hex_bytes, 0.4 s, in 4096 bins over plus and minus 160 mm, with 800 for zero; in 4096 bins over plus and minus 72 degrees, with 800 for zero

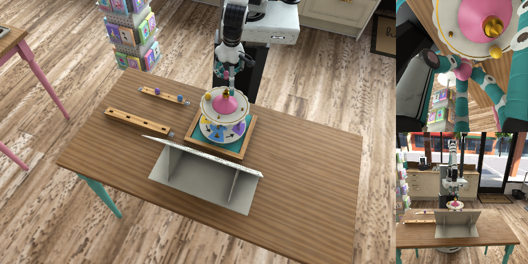R 107 784 793, -3 100 0, -98 -3 20, 20, tips 0 -16 146, 100 -33 140, 11 16 146, -11 15 146, -100 -33 140. Base. Camera 1061, 0 83 55, 100 1 0

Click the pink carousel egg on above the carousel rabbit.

7A26DEA68805806729F788008008008008008007EA7FD7EC809811802800800800800800800
